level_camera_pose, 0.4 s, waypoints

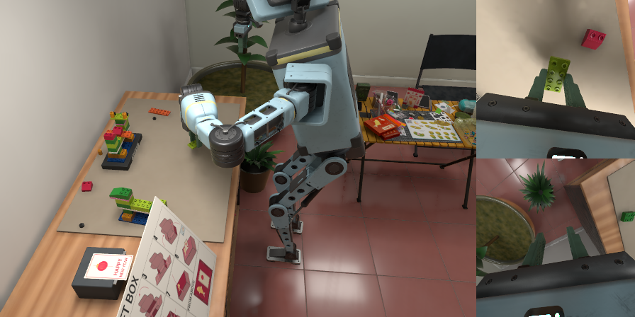R 32 761 1589, 0 100 0, -37 0 -93, 39. L -148 880 1041, 0 100 0, 67 0 -74, 31. Base. Camera 963, 1 68 73, 100 -1 0
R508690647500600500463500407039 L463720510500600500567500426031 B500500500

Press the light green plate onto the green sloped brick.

L443712481500600499583500444020
